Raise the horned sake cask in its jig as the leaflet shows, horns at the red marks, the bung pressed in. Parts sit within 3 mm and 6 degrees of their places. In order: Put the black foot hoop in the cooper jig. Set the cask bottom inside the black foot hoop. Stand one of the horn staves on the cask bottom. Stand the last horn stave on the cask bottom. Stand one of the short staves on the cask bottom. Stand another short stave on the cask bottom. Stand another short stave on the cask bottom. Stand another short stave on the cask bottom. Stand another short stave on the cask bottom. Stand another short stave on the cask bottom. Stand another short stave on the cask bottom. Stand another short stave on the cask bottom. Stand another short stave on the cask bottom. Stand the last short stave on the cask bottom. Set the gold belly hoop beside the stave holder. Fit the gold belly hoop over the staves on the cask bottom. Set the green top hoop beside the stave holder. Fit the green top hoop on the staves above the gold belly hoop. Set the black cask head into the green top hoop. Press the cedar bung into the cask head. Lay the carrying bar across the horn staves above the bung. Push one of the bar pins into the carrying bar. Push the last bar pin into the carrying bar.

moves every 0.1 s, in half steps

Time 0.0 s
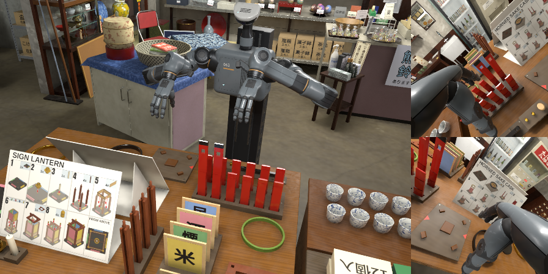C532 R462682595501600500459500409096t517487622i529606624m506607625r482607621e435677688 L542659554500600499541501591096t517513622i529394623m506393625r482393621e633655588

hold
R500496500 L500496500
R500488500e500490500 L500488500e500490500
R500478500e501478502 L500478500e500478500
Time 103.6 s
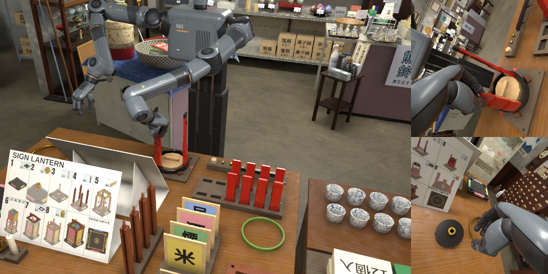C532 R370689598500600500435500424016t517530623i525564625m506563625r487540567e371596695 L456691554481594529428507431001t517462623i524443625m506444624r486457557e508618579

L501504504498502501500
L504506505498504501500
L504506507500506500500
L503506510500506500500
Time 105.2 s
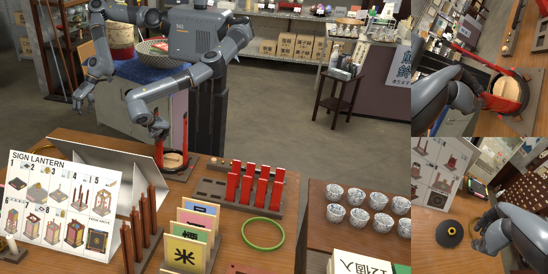C532 R370689598500600500435500424016t517530623i525564625m506563625r487540567e372596695 L457697559483594529424506435001t517462623i524443625m506444624r486457557e511621579

L500510500
L500512500
L500510500
L500510500
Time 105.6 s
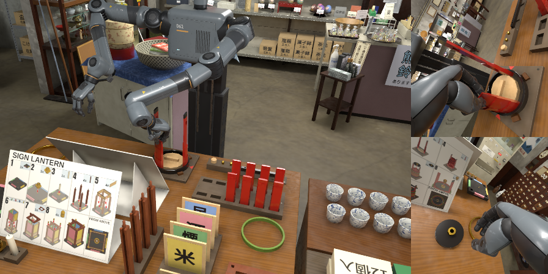C532 R370689598500600500435500424016t517530623i525564625m506563625r487540567e372596695 L457700559483594529424506435001t517462623i524443625m506444624r486457557e509623580

L500508500
L500500500
hold
L500500500
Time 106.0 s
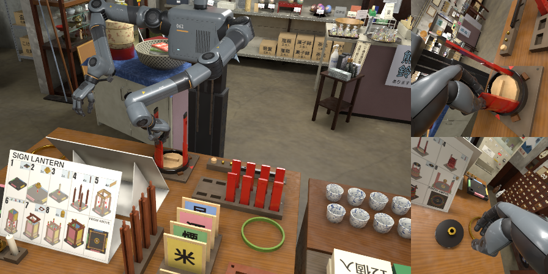C532 R370689598500600500435500424016t517530623i525564625m506563625r487540567e371596695 L457700559483594529424506436001t517462623i524444625m506444624r486457557e509623580

hold
hold
hold
Lt504476490i499515493m500511495
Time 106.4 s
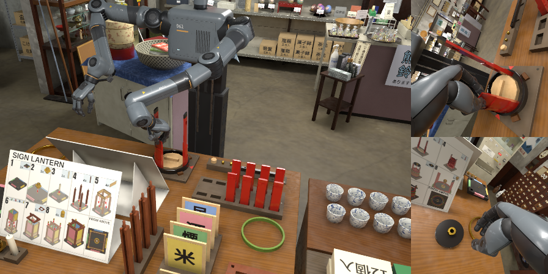C532 R370689598500600500435500424016t517530623i525564625m506563625r487540567e372596695 L457700559483594529424506435002t517462624i524443625m506443624r486457557e509623580

Lt501491497i500506498m500504498
Lt500501500i500499500m500499500
Lt500501500i500499500m500499500
Lt500501500i500498500m500498500
Lt500502500i500498500m500498500
Lt500505500i500495500m500495500r500500501
Lt500506500i501495500m500495500r500501505
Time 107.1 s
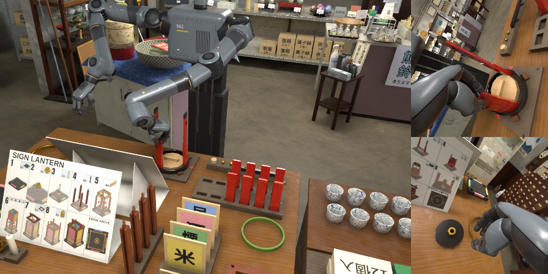C532 R370689598500600500435500424016t517530623i525564625m506563625r487540567e372596695 L457700559483594529424506435009t516466624i525440625m506440625r486457557e509623580

Lt500504500i500497500m500497500r500503506
Lr500502507
Lr500501505
Lr500500504
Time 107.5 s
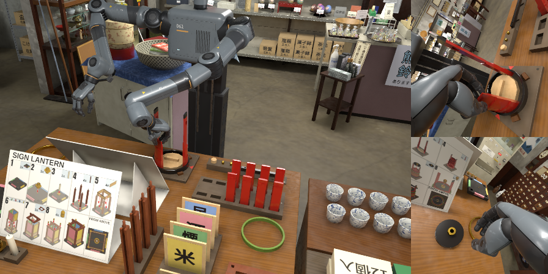C532 R370689598500600500435500424016t517530623i525564625m506563625r487540567e372596695 L457700559483594529424506435016t516469624i525437625m506437625r487460564e509623580

hold
hold
L503490497
L506478492
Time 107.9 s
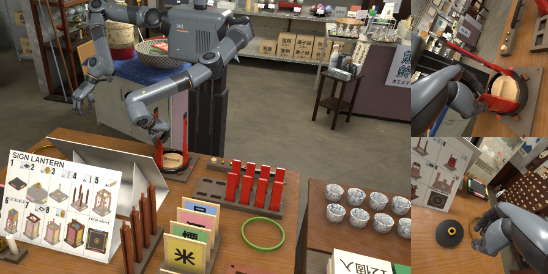C532 R370689598500600500435500424016t517530623i525564625m506563625r487540567e372596695 L458698558483594529424506436016t516470624i525437625m506437625r487460566e510623580

L510460485
L518446476498498499500t500502500i500498500m500498500
L538440465487486489500t500503500i500497500m500497500
L560444456476474480500e572452461
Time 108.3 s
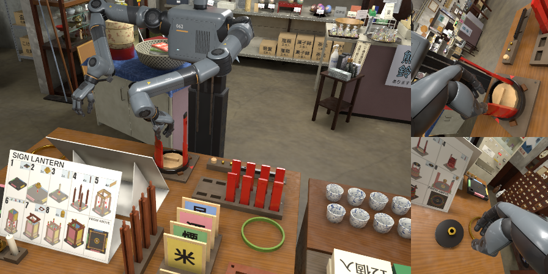C532 R370689598500600500435500424016t517530623i525564625m506563625r487540567e372596695 L464687552486597521429505430020t516472624i525435625m506435625r487460566e517617574

L582454450469464471500e578454466
L598466448470458467500e574458475
L606480450475458463500
L611490452481462462500
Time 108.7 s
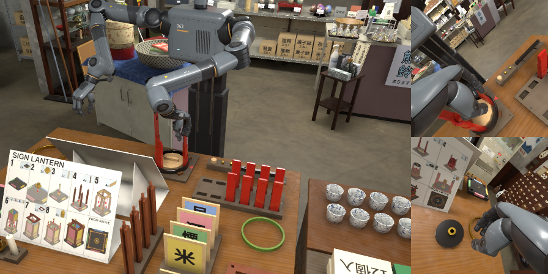C532 R370689598500600500435500424016t517530623i525564625m506563625r487540567e371596695 L486681540508600498454502411022t516473624i525434625m506434625r487460566e533608568

L615498458488470466500e546486493
L618504461492480473500e542478495
L621510466496488478500e547484497
L621516473497492482500e549496499
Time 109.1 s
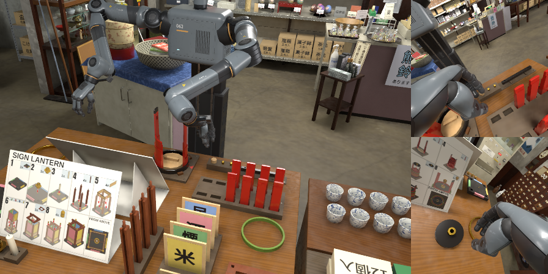C532 R370689598500600500435500424016t517530623i525564625m506563625r487540567e371596695 L512682532528596496468505405022t516473624i525434625m506434625r487460566e544605567

L621526479499492482500e549506503
L614534485497494482500e542512503
L592542493499496488500e535514505
L564544499e524518504
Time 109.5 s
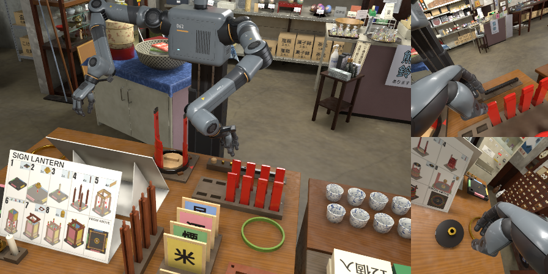C532 R370689598500600500435500424016t517530623i525564625m506563625r487540567e371596695 L535690529537593496473507404022t516473624i525434625m506434625r487460566e553607568

L535538501499500498500e509518502
L511526501499500498500
L501514502
L498504501
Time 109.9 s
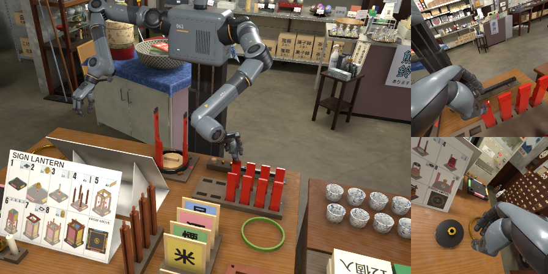C532 R370689598500600500435500424016t517530623i525564625m506563625r487540567e371596695 L538695529538592496473507404022t516473624i525434625m506434625r487460566e554610568

hold
hold
L500504500
L499512498
L498520499500502500500
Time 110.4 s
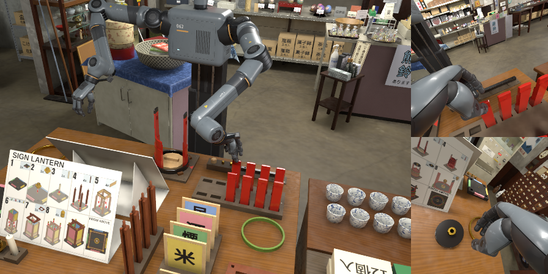C532 R370689598500600500435500424016t517530623i525564625m506563625r487540567e372596695 L538696529538592496473507404022t516473624i525434625m506434625r487460566e553611568

L498526499
L498522499
L498514499
L500506500
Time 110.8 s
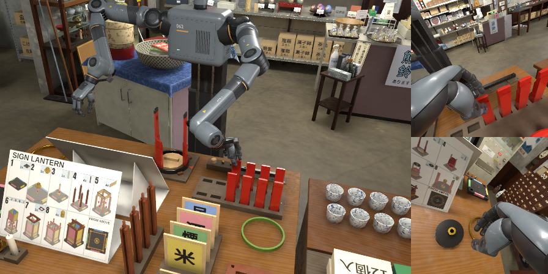C532 R370689598500600500435500424016t517530623i525564625m506563625r487540567e372596695 L537701528538592496472507404022t516473624i525434625m506434625r487460566e551614569

hold
hold
L500500500
Lt501494500i499507500m500505500
hold
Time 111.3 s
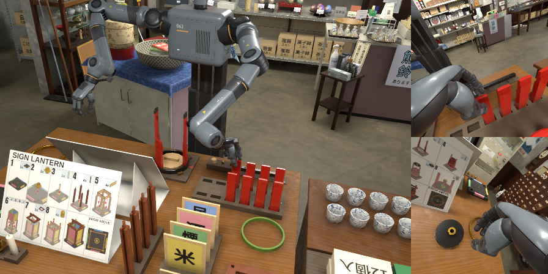C532 R370689598500600500435500424016t517530623i525564625m506563625r487540567e371596695 L537701528538592496472507404020t516472624i525435625m506435625r487460566e551614569

Lt500494500i499507499m500505500
Lt500495500i499508499m500505500
Lt500495500m500505500
Lt500495500i500505500m500505500
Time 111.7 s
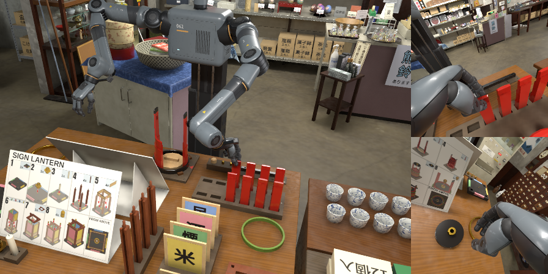C532 R370689598500600500435500424016t517530623i525564625m506563625r487540567e371596695 L537701528538592496472507404006t517465624i524444625m506441625r487460566e551614569

Lt500500499i500500499m500506500
Lt500500499i500500499m500506499
Lt501491497i500505498m500503498
Lt502478493i499511497m500505496r500500498
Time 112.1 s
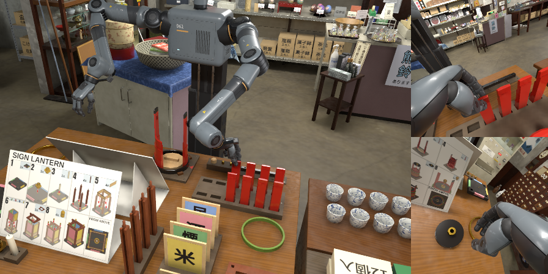C532 R370689598500600500435500424016t517530623i525564625m506563625r487540567e371596695 L537701528538592496472507404004t517466624i524444624m506446625r487460566e551614569

Lt504468487i499516495m500510494r500500497
Lt504467486i499517493m500513493
Lt505469486i499518492m500514492r500500497
Lr500500497
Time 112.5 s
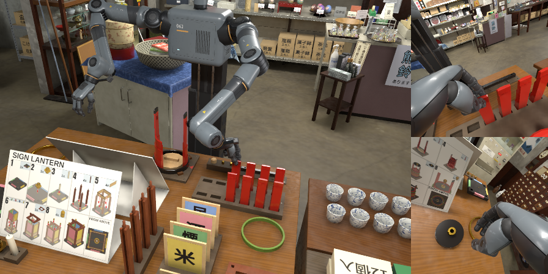C532 R370689598500600500435500424016t517530623i525564625m506563625r487540567e371596695 L537701528538592496472507404001t516462624i524445625m506445624r487460563e551614569

hold
Lr500500497
hold
hold
L500494500r500499498
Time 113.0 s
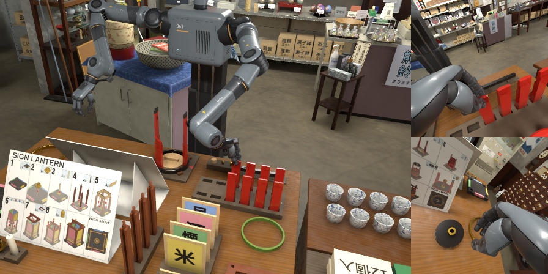C532 R370689598500600500435500424016t517530623i525564625m506563625r487540567e371596695 L537701528538592496472507404001t516462624i524445625m506445624r487460559e551614569

L500486500
L501474502
L498464507500502500500i499518492r500499499
L489454522499510502500
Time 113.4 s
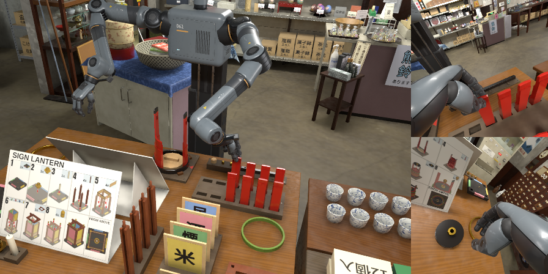C532 R370689598500600500435500424016t517530623i525564625m506563625r487540567e371596695 L537696529538592495471507404001t516462624i524445625m506445624r487459558e554611568

L481452543497522503500e538438502
Re500502500 L469454569491538505500m500514493r500499499e535420505
L459458590489550505500e531426508
L447464602489554505500e521446509
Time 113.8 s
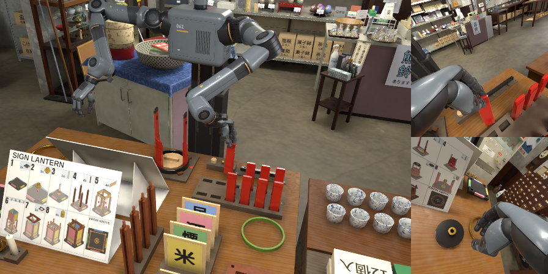C532 R370689598500600500435500424016t517530623i525564625m506563625r487540567e371597695 L530686542532593480447500415001t516462624i524445625m506445625r486457557e562596569

L440470604488554503500
L433480604492552500500
L428486599495548497500
L422492592500542494500
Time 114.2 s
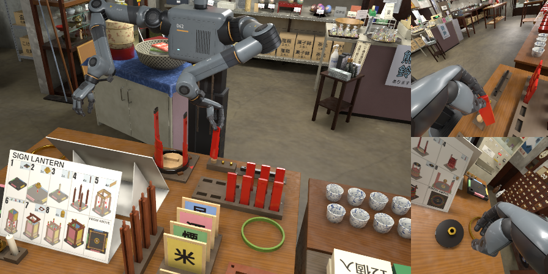C532 R370689598500600500435500424016t517530623i525564625m506563625r487540567e371596695 L516681564520591463418494442001t516462624i524445625m506445625r486457556e558591569

L416498586504538493500e397510489
L407510569509536489500t506470486i498519491e375500498
L404520550513532488500e369510507
L416532526512526490500e394522515
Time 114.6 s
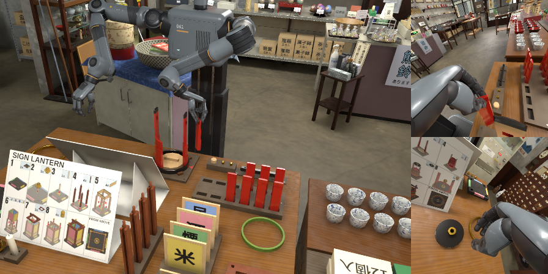C532 R370689598500600500435500424016t517530623i525564625m506563625r487540567e371596695 L496683579517591463406504466001t516462624i524445625m506445625r486457556e532593568

L435540506509520495500e416512519
L465534495e450508514
L488520495
L502514499
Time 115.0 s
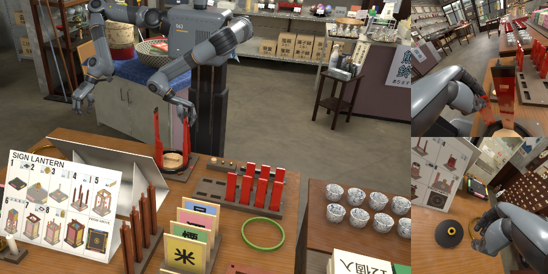C532 R370689598500600500435500424016t517530623i525564625m506563625r487540567e372596696 L487690579516592465403507475001t516462624i524445625m506445625r486457556e520596571

hold
hold
hold
hold
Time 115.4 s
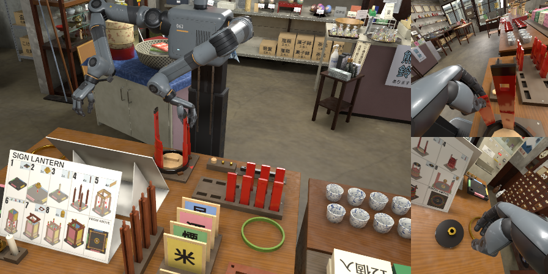C532 R370689598500600500435500424016t517530623i525564625m506563625r487540567e371596695 L487691579516592465403507475001t516462624i524445625m506445625r486457556e520596571

L499500498
hold
L499502496
L496504493
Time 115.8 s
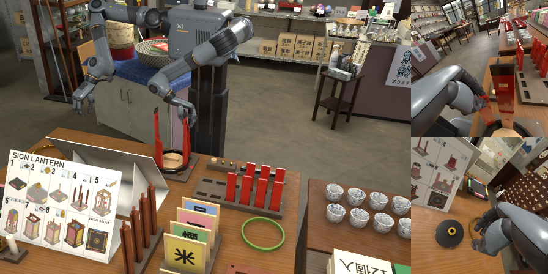C532 R370689598500600500435500424016t517530623i525564625m506563625r487540567e371596695 L487691579516592465403507475001t516462624i524445625m506445625r486457556e520597571

L494506493499500502500
L494504493
L496504493499498502500
L495504491
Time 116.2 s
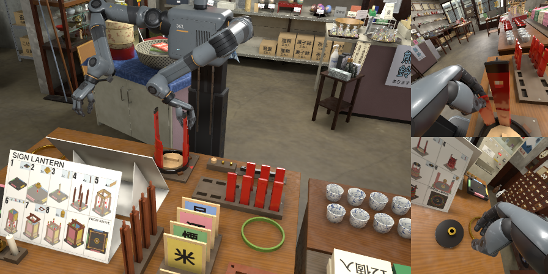C532 R370689598500600500435500424016t517530623i525564625m506563625r487540567e371596695 L486692577515592464404505474001t516462624i524445625m506445625r486457556e520597571

L495504491
L498504492
L500506494
L500506494
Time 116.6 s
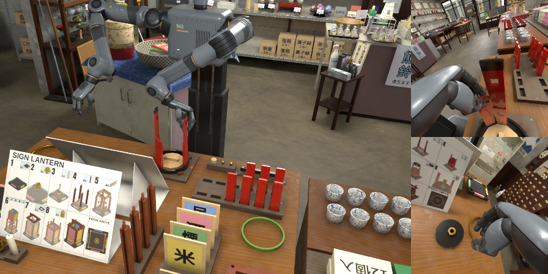C532 R370689598500600500435500424016t517530623i525564625m506563625r487540567e371596695 L485693575515592464404505474001t516462624i524445625m506445625r486457556e520598571

L501508496
L499508498t507470486i498520490m500513493
L500510500
L500510500
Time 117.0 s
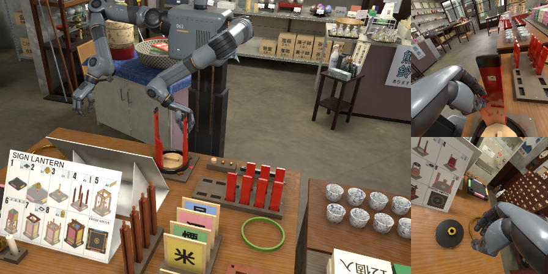C532 R370689598500600500435500424016t517530623i525564625m506563625r487540567e371596695 L485695575515592464404505474001t517463624i524445625m506445624r486457556e519600571

L500510500
L500510500
L502510499
L502510499
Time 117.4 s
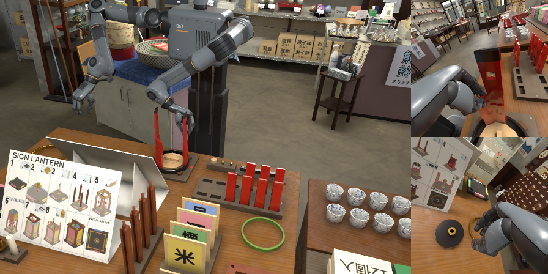C532 R370689598500600500435500424016t517530623i525564625m506563625r487540567e371596695 L485697575515592464404505474001t517463624i524445625m506445624r486457556e519601571

L500510500
L500512500
L501510502
L501510502
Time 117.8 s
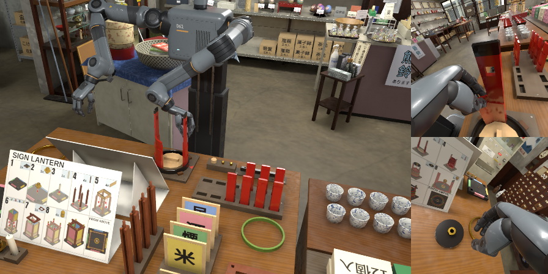C532 R370689598500600500435500424016t517530623i525564625m506563625r487540567e371596695 L485700575515592464404505474001t517463624i524445625m506445624r486457556e518603572

L500506500
L502500499
hold
L499500498
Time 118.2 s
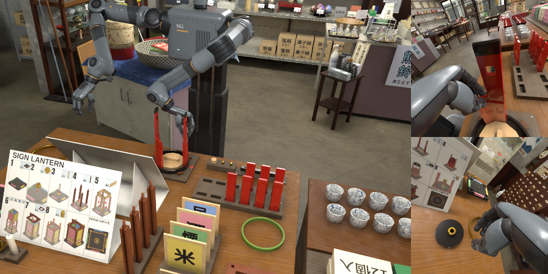C532 R370689598500600500435500424016t517530623i525564625m506563625r487540567e371597695 L485700575514592464404505474001t517463624i524445625m506445624r486457556e519603572

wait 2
Lt505471486i498521490
Lt504479492i499515494m500509496
Lt501494498i500504498m500503499
Lt500501500i500499500m500499500
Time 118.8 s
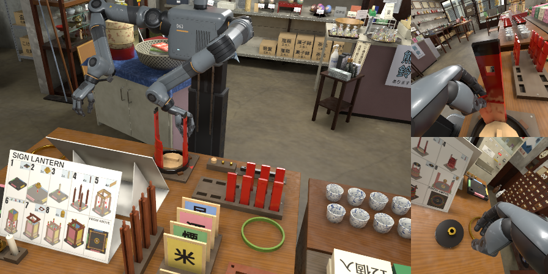C532 R370689598500600500435500424016t517530623i525564625m506563625r487540567e371596695 L485700575514592464404505474002t517463624i524445625m506445625r486457556e518603572

Lt500501500i500499500m500499500
Lt500501500i500498500m500498500
Lt500502500i500498500m500498500
Lt501505500i501493500m500494500r500501502
